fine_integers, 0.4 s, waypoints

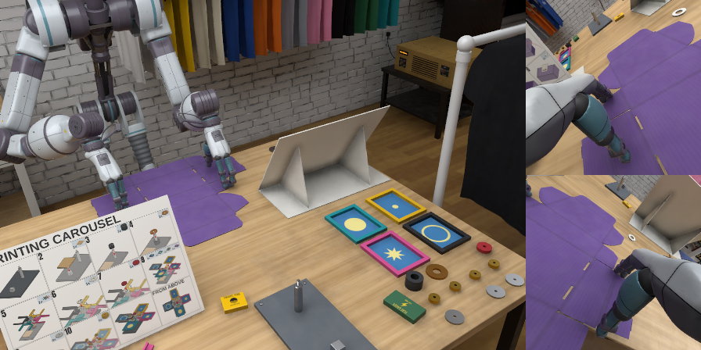R 674 -196 27, -9 0 -100, 100 1 -9, 119, tips 21 -14 152, 30 130 153, 6 129 154. L 738 151 27, -11 0 -99, -99 -1 11, 119, tips 21 14 152, 30 -130 154, 6 -129 154. Base. Camera 2092 -443 907, -74 42 -52, 52 85 -4
67354,-19625,2663,-21672,-21790,1002,11900,2134,-1375,15185,2986,12988,15349,568,12935,15445,73768,15081,2727,21788,-21562,-1161,11900,2138,1375,15185,2989,-12984,15351,561,-12917,15424,0,0,0

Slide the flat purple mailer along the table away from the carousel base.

63100,-19695,2370,-21703,-21603,1247,11900,2124,-1353,15192,2996,12954,15362,603,12657,15530,69877,14947,2410,21525,-21575,-1350,11900,2138,1350,15194,2994,-12960,15360,562,-12735,15506,-10,-9,-1
